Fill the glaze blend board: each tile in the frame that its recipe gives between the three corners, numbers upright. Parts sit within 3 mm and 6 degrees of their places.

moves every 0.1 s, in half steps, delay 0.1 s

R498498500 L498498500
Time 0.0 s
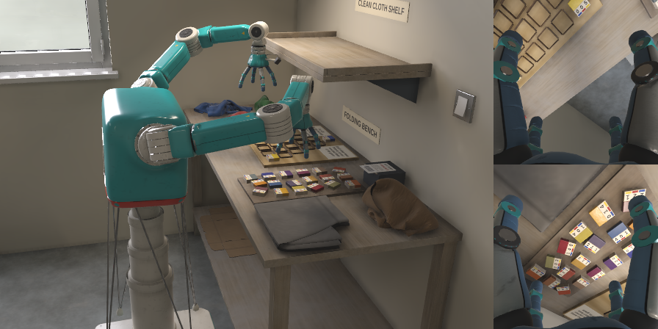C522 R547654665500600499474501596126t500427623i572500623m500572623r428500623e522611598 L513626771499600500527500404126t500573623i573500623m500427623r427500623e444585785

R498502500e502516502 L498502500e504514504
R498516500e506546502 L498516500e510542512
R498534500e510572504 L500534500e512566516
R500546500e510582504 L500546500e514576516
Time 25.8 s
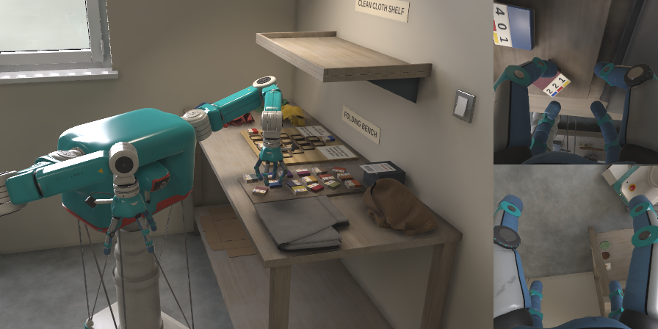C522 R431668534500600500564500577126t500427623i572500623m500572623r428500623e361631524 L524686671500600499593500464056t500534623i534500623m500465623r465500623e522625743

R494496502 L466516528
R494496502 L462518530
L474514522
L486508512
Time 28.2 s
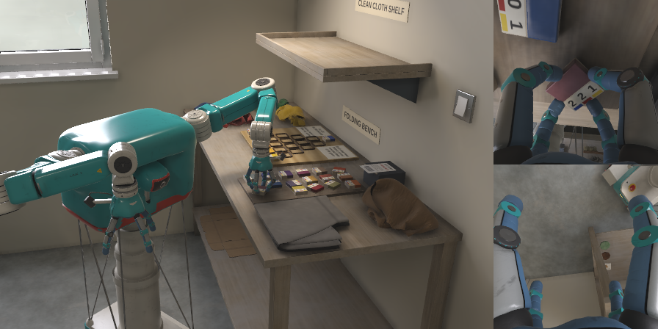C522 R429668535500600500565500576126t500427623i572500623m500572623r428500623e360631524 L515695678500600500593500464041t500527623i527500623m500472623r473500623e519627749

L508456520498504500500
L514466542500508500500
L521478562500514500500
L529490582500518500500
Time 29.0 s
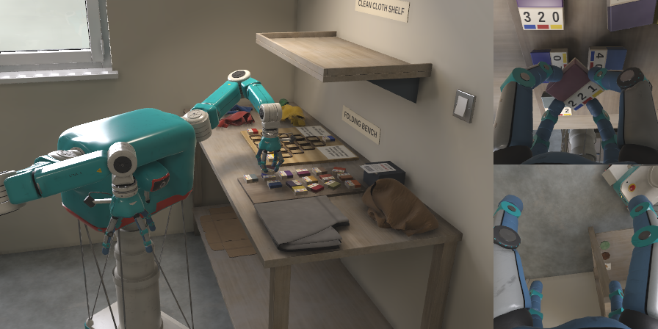C522 R429667535500600500565500576126t500427623i572500623m500572623r428500623e360631524 L525688706500600500584500446041t500527623i527500623m500472623r473500623e496624769

L533498606500522500500e428502533
L529498606502522500500e438506527
L529498606502522500500
R500498500 L529496606500522498500
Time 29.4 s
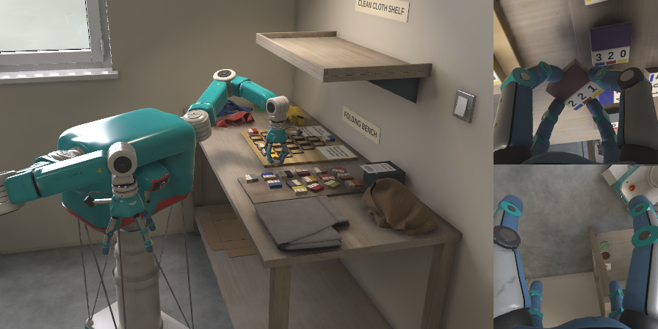C522 R429667535500600500565500576126t500427623i572500623m500572623r428500623e360631524 L532689729500600500575500433041t500527623i527500623m500472623r473500623e480626777

L527498606500522498500
L527498606502522500500e474506508
L525498608502522500500e484510506
L523498608500522500500e486510506
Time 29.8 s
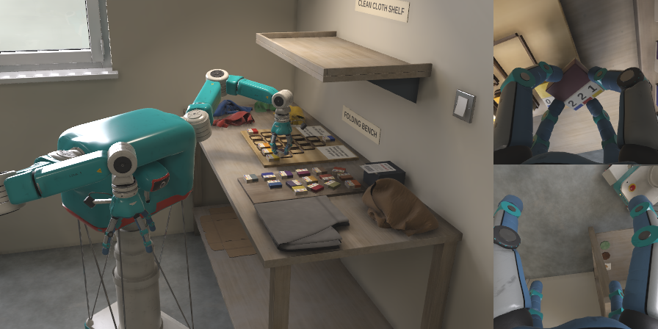C522 R429668535500600500565500576126t500427623i572500623m500572623r428500623e360631524 L538689753500600500563500422041t500527623i527500623m500472623r473500623e472626780

L521496608500522498500
L521498606502522498500
L521498608502522500500
L519498608502522500500e520510498
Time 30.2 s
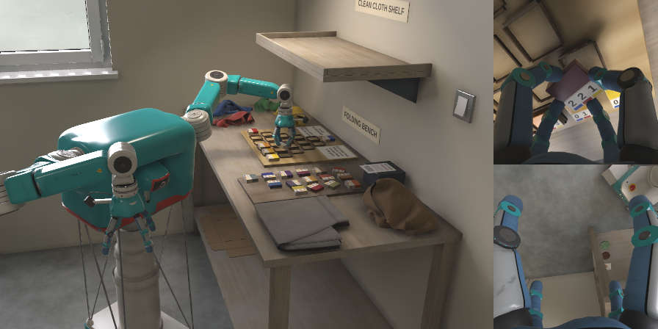C522 R429667535500600500565500576126t500427623i572500623m500572623r428500623e360631524 L543689777500600500549500413041t500527623i527500623m500472623r473500623e471628780

L517498608500522500500t500489496i487501496m499515495e526516498
L517498608500522500500m499515495
L515498606502522498500m499515495
L511500594502520498500i486501495m499515494r515501494
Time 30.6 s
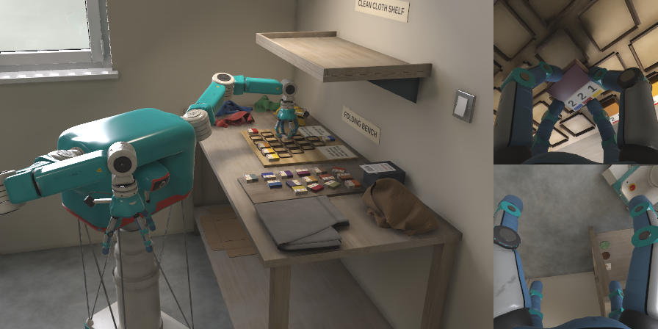C522 R429667535500600500565500576126t500427623i572500623m500572623r428500623e360631524 L547689804500600499533499405041t500527623i528500623m500472623r473500623e480630779

L509502576502514500500i486501495m499515494r515501494
L505506552502510500500i486501495m499515494r515501494
L504512532i486501495m499515495r515501495
L500514518500504498500i486501495m499515495r515501495
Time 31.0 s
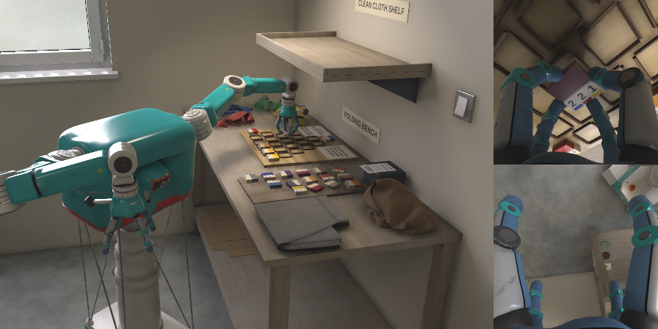C522 R429668535500600500565500576126t500427623i572500623m500572623r428500623e360631524 L548690816500600500525500403041t500527623i528500623m500472623r473500623e488632776

L500510508i486501495m499515495r515501495
L498504502i486501495m498515494r515501494
L500500500i486501495m498515495r515501494
Li486501495m498515495r515501494
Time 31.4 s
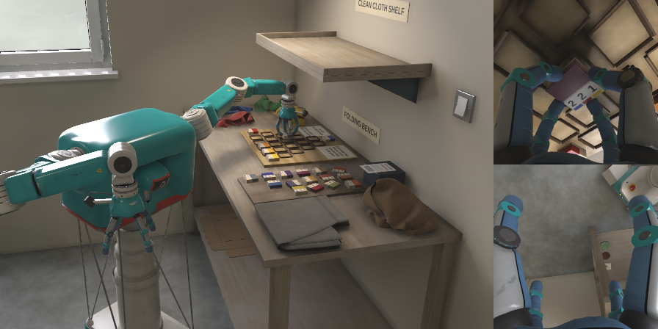C522 R429667535500600500565500576126t500427623i572500623m500572623r428500623e360631524 L549693817500600500524500403041t500527623i528500623m500472623r473500623e489633776

Li486501495m498515495r515501494
L498498500i486501495m498515494r515501494
L498504500i486501495m498515494r515501494
L498510502i486501495m498515495r515501494
L498512502500500502500i486501495m498515495r515501494
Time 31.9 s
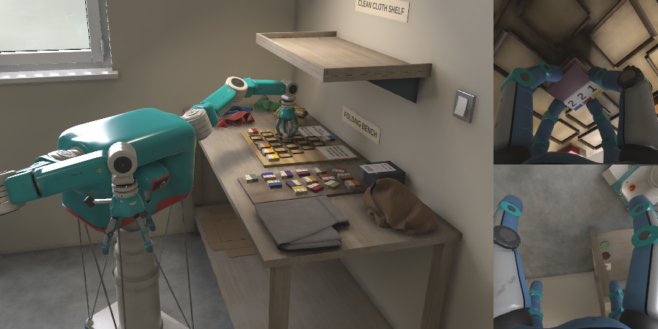C522 R429667535500600500565500576126t500427623i572500623m500572623r428500623e360631524 L549693817500600500524500403041t500527623i528500623m500472623r473500623e489634776

L500512500i486501495m498515495r515501494
L500510500i486501495m498515495r515501494
L498506500i486501495m498515495r515501494
L498502500i486501495m498515495r515501494
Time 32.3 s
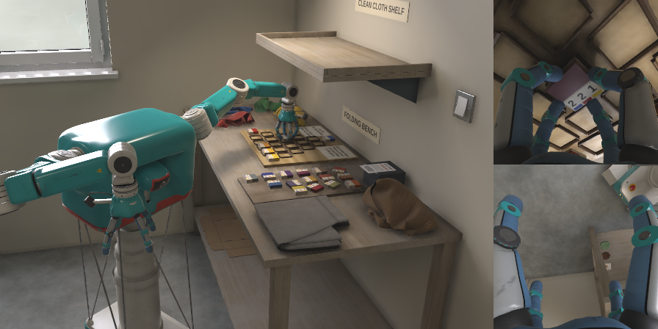C522 R429667535500600500565500576126t500427623i572500623m500572623r428500623e360631524 L548697817500600500524500403041t500527623i528500623m500472623r473500623e490635775

Li486501495m498515495r515501494
Li486501495m498515495r515501494
Li486501495m498515495r515501494
Lt500491497i490501497m499511497r511501497
L500498502t500497499i496500499m499504499r504500499
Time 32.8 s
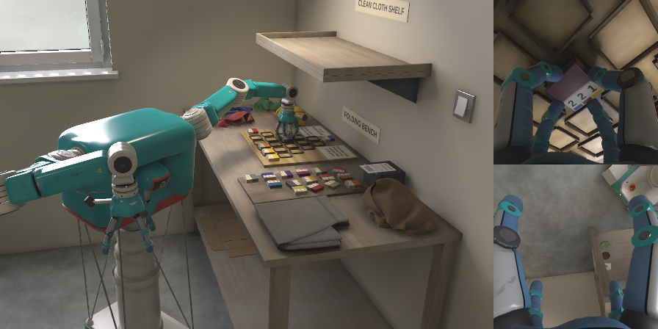C522 R429667535500600500565500576126t500427623i572500623m500572623r428500623e360631524 L548697817500600500524500403041t500527623i528500623m500472623r473500623e490635776

L500500502t500501500i501500500m500499500r499500500
L500498500t500502500i502500500m500498500r498500500
L500494500t500503500i503500500m500497500r497500500
L500484500t500504500i504500500m500496500r496500500
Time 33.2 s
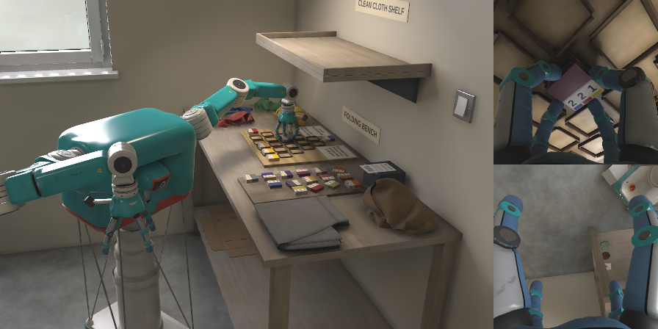C522 R429667535500600500565500576126t500427623i572500623m500572623r428500623e360631524 L548697817500600500524500403045t500529623i530500623m500470623r471500623e490635775

L500470498t500505500i504500500r496500500
L502464484
L508464466e478490506
L515472444
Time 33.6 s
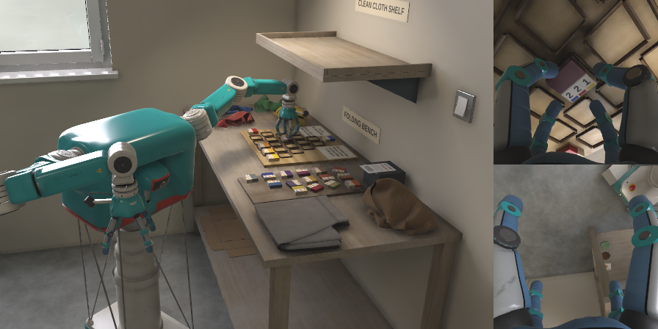C522 R429667535500600500565500576126t500427623i572500623m500572623r428500623e360631524 L549691815500600500523500403054t500534623i533500623m500467623r467500623e489633776

L521482428500498500500
L523490414
L525496408500498498500
L527498406
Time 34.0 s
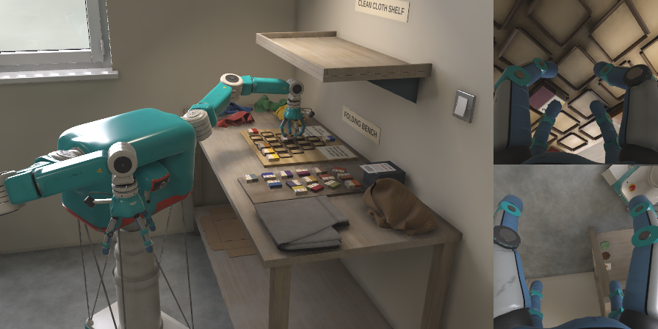C522 R429667535500600500565500576126t500427623i572500623m500572623r428500623e360631524 L554688798500600500524500403054t500534623i534500623m500467623r467500623e485630777

L527498406498498500500e512498494
L527498404498496500500e520502492
L527496404
L527496406
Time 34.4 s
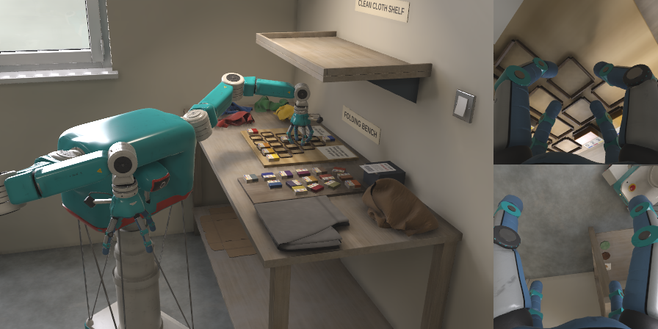C522 R429668535500600500565500576126t500427623i572500623m500572623r428500623e360632524 L560688777500600500527500404054t500534623i534500623m500467623r467500623e487629776

L527498406500498500500
L527498406
L525498406498498500500
L525498406498498500500
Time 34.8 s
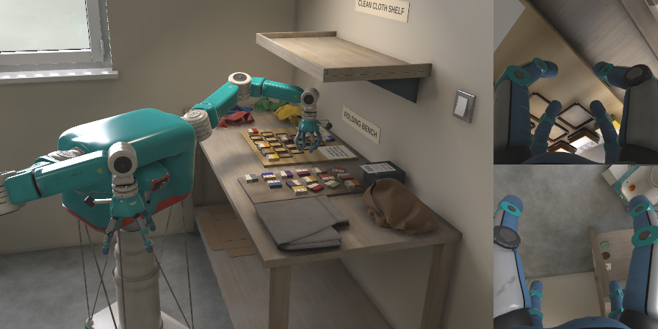C522 R429667535500600500565500576126t500427623i572500623m500572623r428500623e360632524 L567688756500600500528500404054t500534623i534500623m500467623r467500623e495628771

L527496408500498500500
L525498412500498500500
L521500420
L517504436
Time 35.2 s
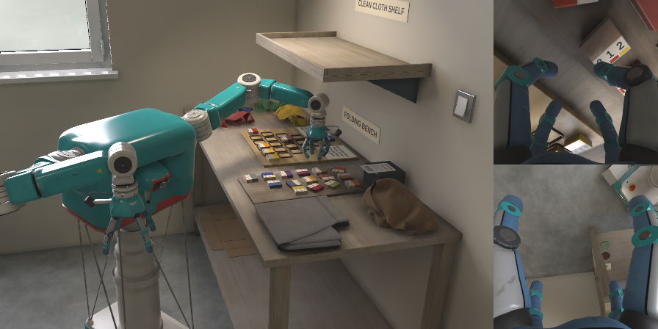C522 R429668535500600500565500576126t500427623i572500623m500572623r428500623e360632524 L572689736500600500529500404054t500534623i534500623m500467623r467500623e505627764

L513506454
L508508472498498500500
L504510486
L500506494
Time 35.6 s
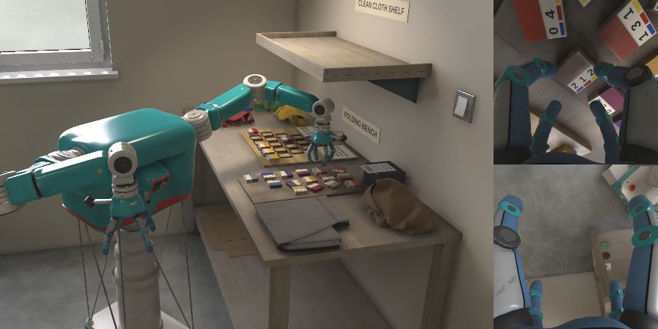C522 R429668535500600500565500576126t500427623i572500623m500572623r428500623e360632524 L575691726500600500530500405054t500534623i534500623m500467623r467500623e511627758

hold
hold
hold
L500510504
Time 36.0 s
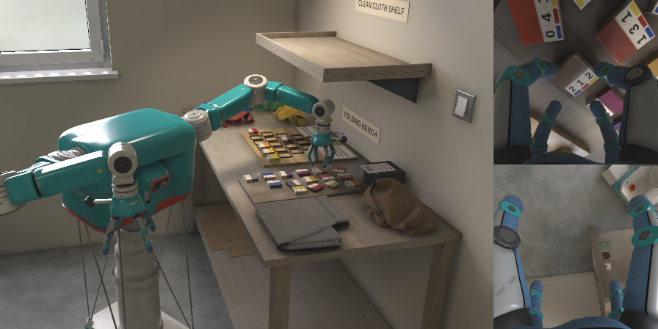C522 R429668535500600500565500576126t500427623i572500623m500572623r428500623e360632524 L575691726500600500530500405054t500534623i534500623m500467623r467500623e511627758

L498524504
L498528502502502500500
L498524500t500495500i496500500m500505500r505500500
L500516500i495500500
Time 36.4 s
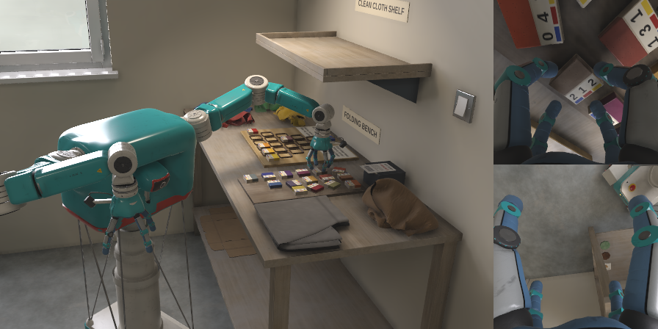C522 R429668535500600500565500576126t500427623i572500623m500572623r428500623e360632524 L575697726500600500529500404054t500534623i534500623m500467623r467500623e512627758

L500508502t500495500i495500500m500506500r506500500
L500502502t500495500i495500500m500506500r506500500
Lt500495500i495500500m500505500
Lt500499499i499500499m500502499r502500499
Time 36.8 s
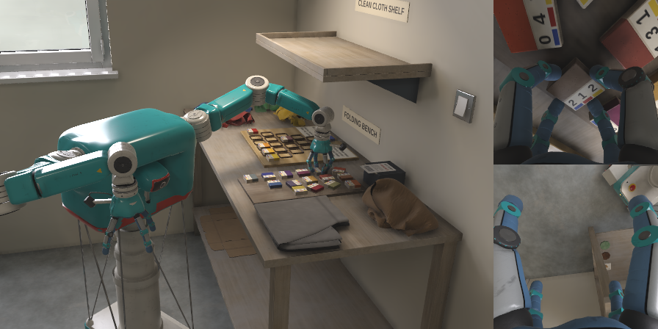C522 R429668535500600500565500576126t500427623i572500623m500572623r428500623e360632524 L575699726500600500529500404044t500528624i529500623m500472624r472500624e512628758

Lt500495498i493500498m500508497r508500497
L498496502t500491496i488500495m500514494r514500494
L498482500t500488496i484500495m500517494r517500494
L498464502t500489496m500516494r516500494
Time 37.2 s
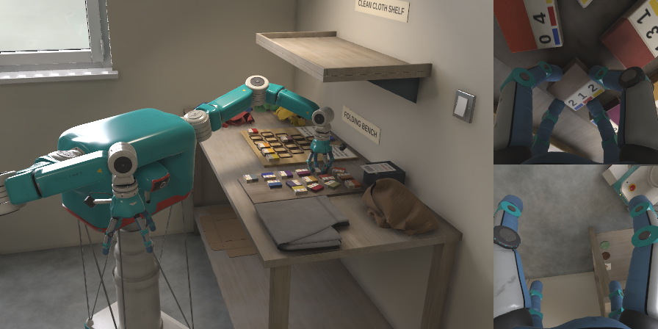C522 R430668535500600500565500576126t500427623i572500623m500572623r428500623e360632524 L575698727500600501529501404042t500528623i528500623m500473623r473500623e512628758

L496454510
L494452520
L488464540
L481478560
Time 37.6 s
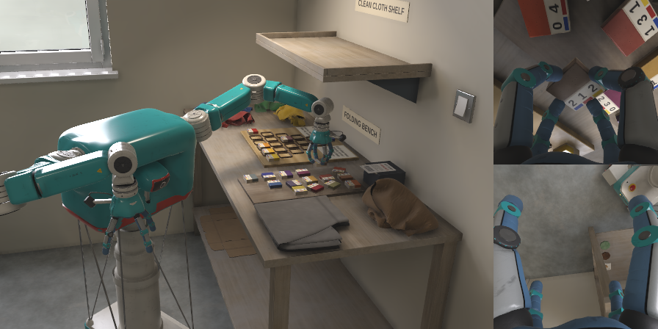C522 R430668535500600500565500576126t500427623i572500623m500572623r428500623e360632524 L574689731500600500529500404041t500527623i527500623m500473623r473500623e508627761

L475490580500502500500
L471496594e452508541
L469498600500502500500
L469498600500504500500
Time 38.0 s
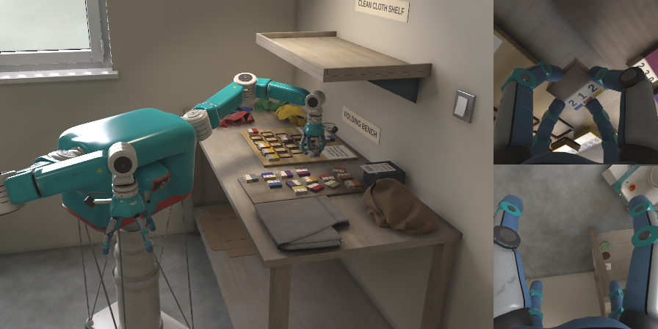C522 R429667535500600500565500576126t500427623i572500623m500572623r428500623e360631524 L569688748500600500528500404041t500527623i527500623m500473623r473500623e501627767

L469498602
L471498600500502500500
L469498600
L469498600500502500500
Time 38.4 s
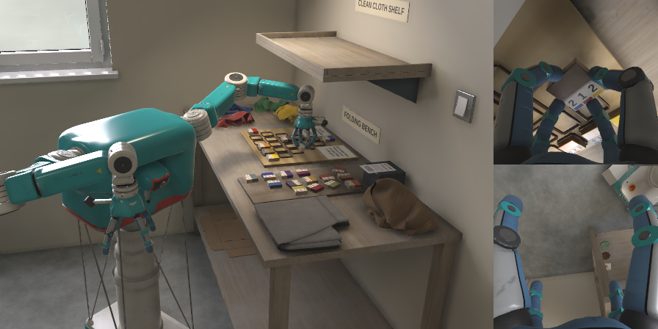C522 R429668535500600500565500576126t500427623i572500623m500572623r428500623e360631524 L562688770500600500526500404041t500527623i527500623m500473623r473500623e491628774

L471498600e474510514
L471498596500502500500e480512512
L475500584e486508506
L479504568502502500500
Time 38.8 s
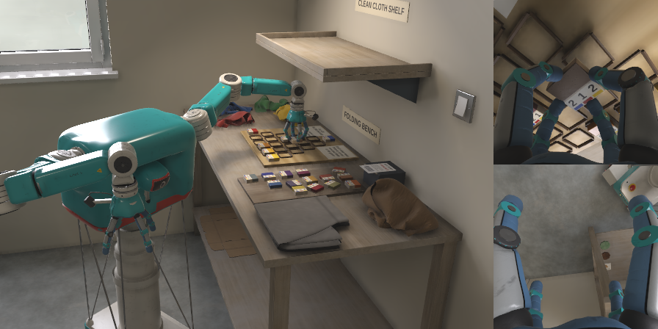C522 R429667535500600500565500576126t500427623i572500623m500572623r428500623e360631524 L555688793500600499525500403041t500527623i527500623m500473623r473500623e484630777

L485510546
L490516530
L496518514
L500514504
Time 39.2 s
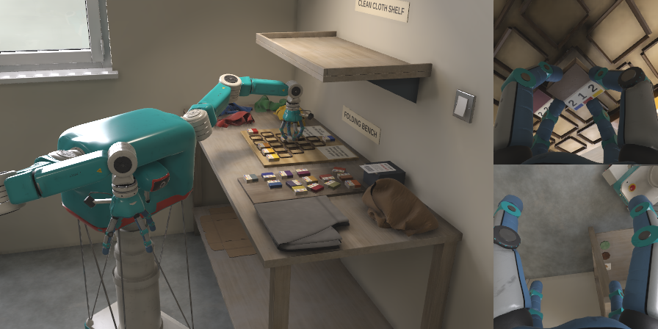C522 R429667535500600500565500576126t500427623i572500623m500572623r428500623e360631524 L552691800500600500524500403041t500527623i527500623m500473623r473500623e484631777

L500506502
hold
L498498500
hold
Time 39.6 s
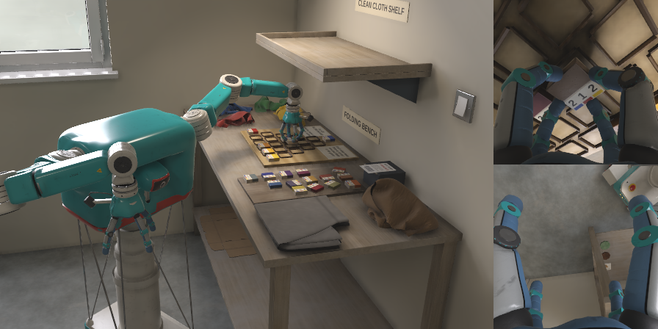C522 R429667535500600500565500576126t500427623i572500623m500572623r428500623e360631524 L552693801500600500524500403041t500527623i527500623m500473623r473500623e484631777

L500498500
L500504500498502500500
L500510498
L500512498
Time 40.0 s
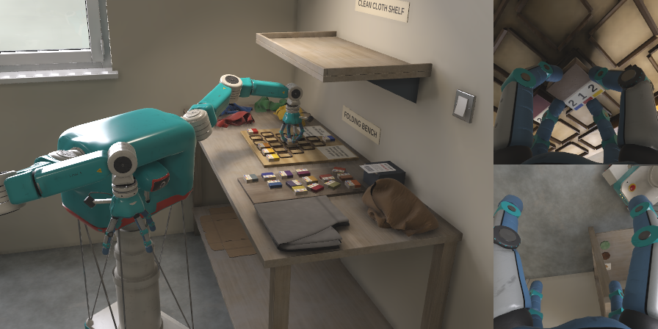C522 R429667535500600500565500576126t500427623i572500623m500572623r428500623e360631524 L552694801500600500523500403041t500527623i527500623m500473623r473500623e485631777

L500512498
L500510500
L500506500
hold
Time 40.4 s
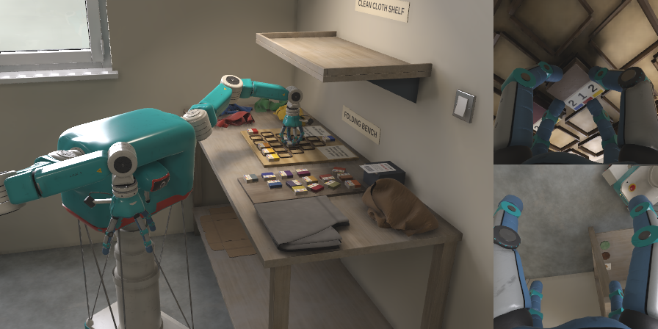C522 R429667535500600500565500576126t500427623i572500623m500572623r428500623e360631524 L553697800500600500523500403041t500527623i527500623m500473623r473500623e485632777

Li485500494r515500495
L500498500
hold
Lt500492497i489500496m500512496r512500496
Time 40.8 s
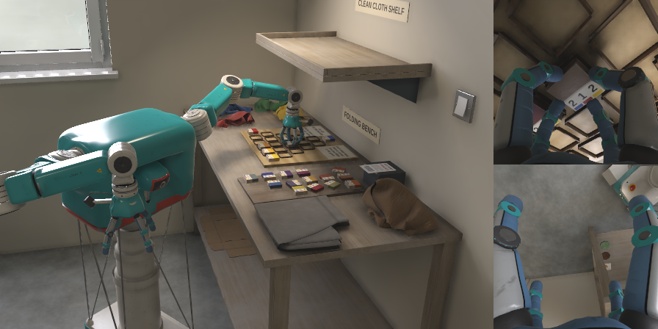C522 R429667535500600500565500576126t500427623i572500623m500572623r428500623e360631524 L553697800500600500523500403041t500527623i527500623m500473623r473500623e485632777

L498498500t500497499i496500499m500504499r504500499
Lt500501500i501500500m500499500r499500500
Lt500502500i502500500m500498500r498500500
L500494502t500503500i503500500m500497500r497500500
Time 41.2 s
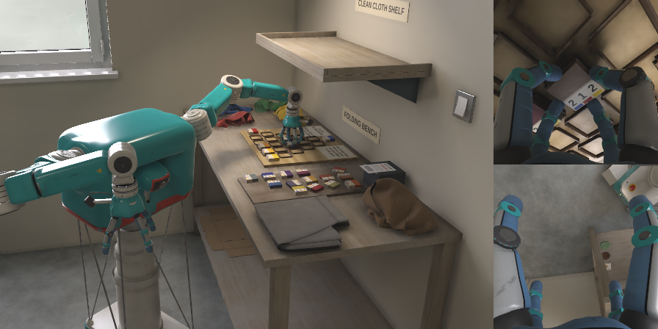C522 R429667535500600500565500576126t500427623i572500623m500572623r428500623e360631524 L553697800500600500523500403044t500529623i529500623m500471623r472500623e485632777

L500484502t500504500i504500500m500496500r496500500
L500472498
L502464484500496500500i503500500m500497500r497500500
L508464466500494500500t500502500i502500500m500498500r498500500
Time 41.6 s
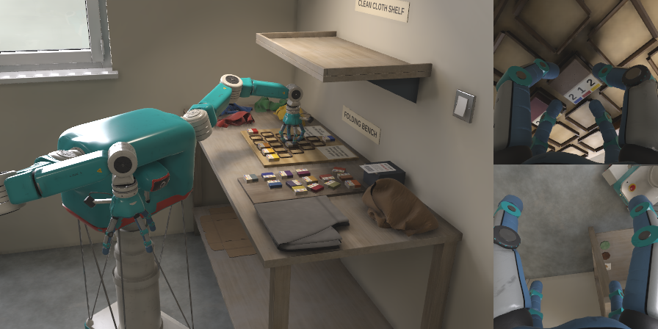C522 R429667535500600500565500576126t500427623i572500623m500572623r428500623e360631524 L553693800500600500524499403051t500533623i532500623m500468623r468500623e485631777

L515472442500490500500r498500500e500496500
L521482422500486500500m500499500e504498498
L525490410500482500500e514498494
L527496402500482500500
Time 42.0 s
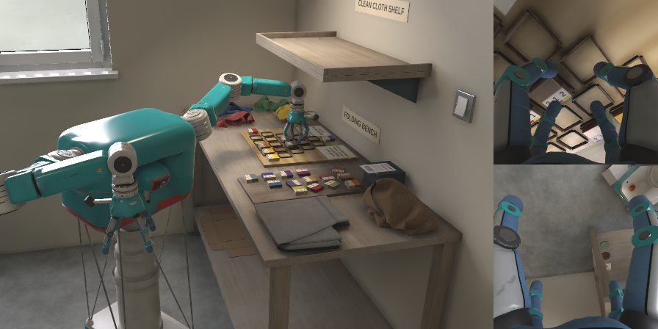C522 R429667535500600500565500576126t500427623i572500623m500572623r428500623e360631524 L557689786500600500532500405054t500534623i534500623m500466623r466500623e485630777

L527498398500482500500
L527496400498480500500
L527496402498480500500
L525498402500480500500
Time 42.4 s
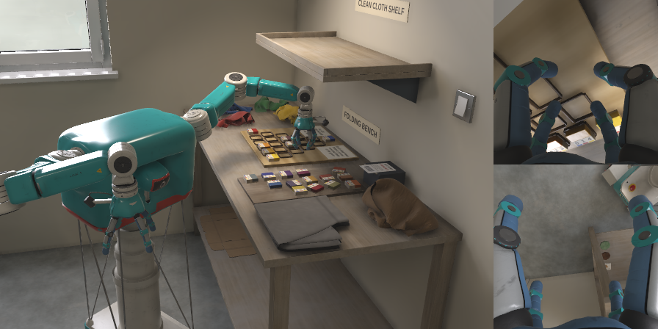C522 R429668535500600500565500576126t500427623i572500623m500572623r428500623e360631524 L563688763500600500546500411055t500534623i534500623m500466623r466500623e491628774

L527498400500482500500
L527498402498482500500
L527496402498480500500
L527496402500480500500
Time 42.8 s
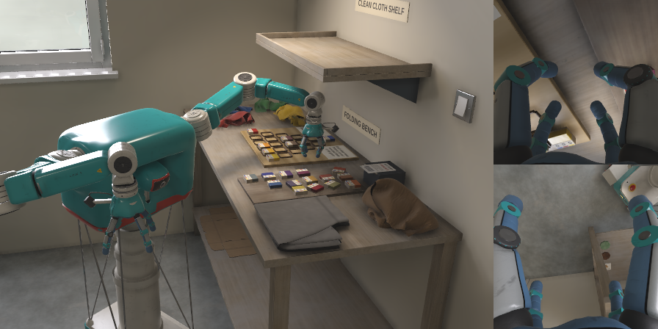C522 R429667535500600500565500576126t500427623i572500623m500572623r428500623e360631524 L570688739500600500560500420055t500534623i534500623m500466623r466500623e503626765

L527496400500482500500
L527498400500482500500
L525498402498480500500
L525496404498480500500e547494439
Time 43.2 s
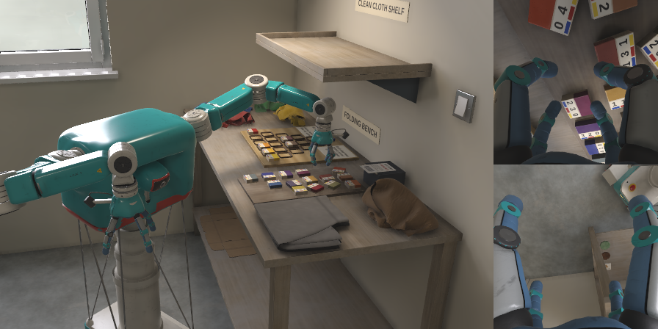C522 R429667535500600500565500576126t500427623i572500623m500572623r428500623e360631524 L576688719500600500569500428055t500534623i534500623m500466623r466500623e512626757

L525496408500482500500
L523498416500484498500
L517506434500488500500
L513508452500492500500
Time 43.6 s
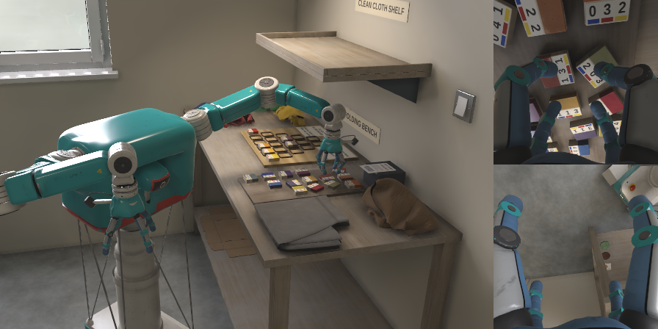C522 R430668535500600500565500576126t500427623i572500623m500572623r428500623e360631524 L581689700500600500578500438055t500534623i534500623m500466623r466500623e522626743

L506508470500494498500
L504508484
L502506496
hold
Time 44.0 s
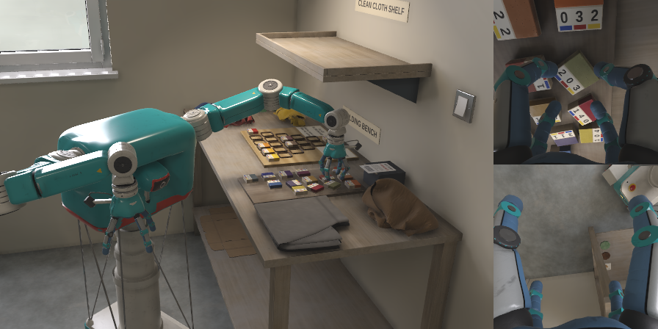C522 R429667535500600500565500576126t500427623i572500623m500572623r428500623e360631524 L583691693500600500580500440055t500534623i534500623m500466623r466500623e526627737

L498498502
hold
L498498502
L498508502
L498522502
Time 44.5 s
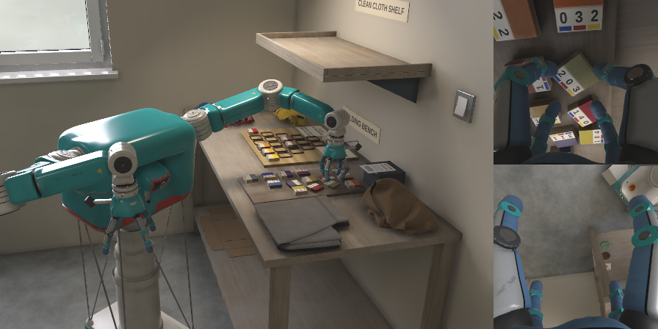C522 R430668535500600500565500576126t500427623i572500623m500572623r428500623e360631524 L583692694501600500580500440055t500534623i534500623m500466623r466500623e526627737

L498528500
L498526500t500496500i496500500m500505500r505500500
L498516500t500490500i495500500
L498508500t500495500i495500500m500505500r505500500
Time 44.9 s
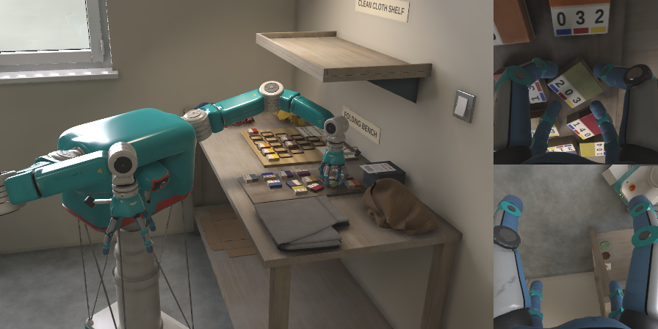C522 R430668535500600500565500576126t500427623i572500623m500572623r428500623e360631524 L583698694500600500580500440051t500532623i532500623m500468623r467500623e526628737

Lt500495500i495500500m500505500r505500500
Lt500501500i495500500m500501500r505500500
Lt500499500i499500500m500501500r501500500
Lt500495499i494500498m500507498r506500498
L500496502t500490497i488500496m500513496r512500496
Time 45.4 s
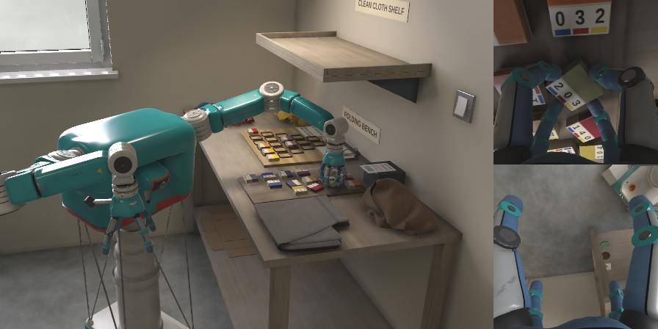C522 R429668535500600500565500576126t500427623i572500623m500572623r428500623e360631524 L583699693501600500580500440045t500528623i529500624m500470624r471500624e526629737

L498482502t500488496i484500494m500517494r516500494
L498464502498498502500
L496452510498496500500
L494452522500494500500
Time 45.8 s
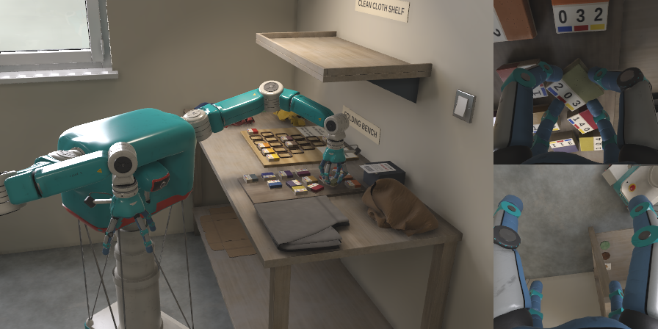C522 R430668535500600500565500576126t500427623i572500623m500572623r428500623e360631524 L582694694500600499581500441042t500527623i527500623m500472623r472500623e526628737

L488466542500488500500
L481478562500480500500
L475488586500472500500
L471496600500468500500
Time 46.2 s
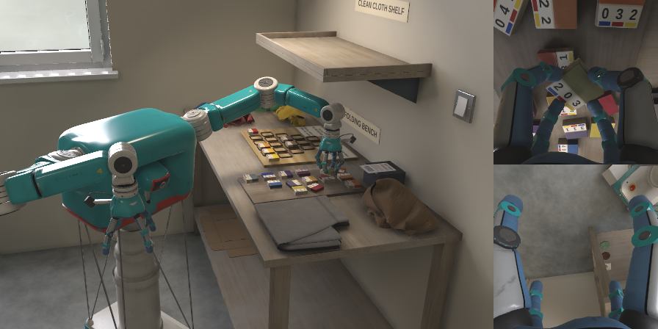C522 R430668535500600500565500576126t500427623i572500623m500572623r428500623e360631524 L579688705500600500587500451042t500527623i527500623m500472623r472500623e521626744

L469498606500466502500
L469498606500466502500
L469498606500466500500
L469498606500466500500
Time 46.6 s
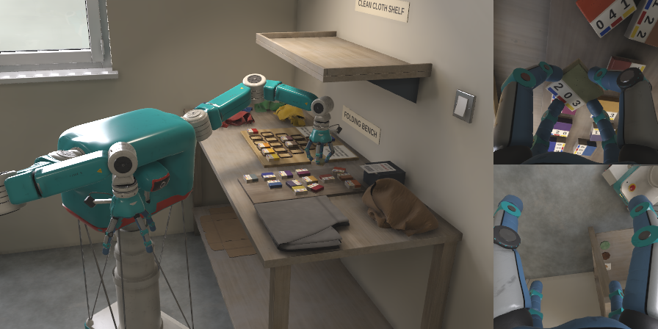C522 R430668535500600500565500576126t500427623i572500623m500572623r428500623e360631524 L573688728500600500597500475042t500527623i527500623m500472623r472500623e510626759

L471498606500466500500
L471498606500466500500e448510541
L469498606500466500500
L469498604500466502500
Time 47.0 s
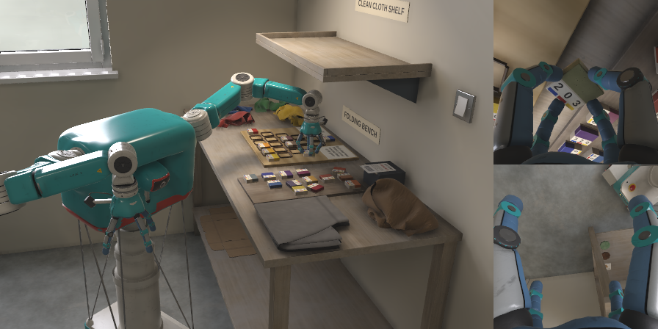C522 R430667535500600500565500576126t500427623i572500623m500572623r428500623e360631524 L566688751500600499600500501042t500527623i527500623m500472623r472500623e498627769

L469498606502466502500
L471498602502468500500
L475500590500472500500e470508516
L479504572500478500500
